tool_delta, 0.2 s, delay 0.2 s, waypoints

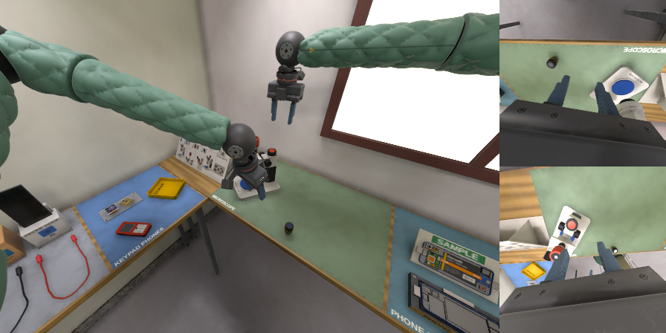R 119 234 595, -1 100 1, 87 1 -49, 53. L 22 403 391, 23 97 11, -63 6 77, 49. Base. Head 0 37. Camera 584, 0 61 79, 100 0 0

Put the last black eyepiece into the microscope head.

R501501500500500501500 L472429564497509498500 B500500500 E501500
